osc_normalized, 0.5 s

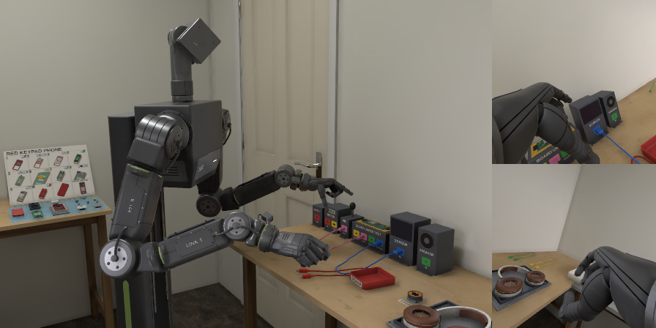R 483 -266 204, 62 24 -75, 76 -42 50, 17, tips 14 18 90, 14 60 92, 6 37 62, -8 34 55, -18 33 50. L 485 268 206, 62 -24 -75, -76 -42 -50, 61, tips 13 11 103, 13 -89 104, 5 -37 65, -8 -33 59, -18 -32 52. Base. Camera 593 -1270 623, -26 95 -18, 96 26 -2

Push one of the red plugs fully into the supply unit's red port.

[-0.001, -0.004, -0.001, 0.000, 0.000, 0.000, 0.57, 0.000, 0.000, 0.000, 0.000, 0.000, 0.000, 0.000, 0.000, 0.000, 0.000, 0.000, 0.000, 0.000, 0.000, 0.000, -0.103, -0.213, -0.230, -0.031, 0.066, -0.254, 0.20, 0.002, -0.122, -0.077, 0.001, 0.130, -0.081, 0.000, 0.000, 0.000, -0.003, -0.003, -0.024, -0.001, -0.005, -0.018, 0.000, 0.000, 0.000]
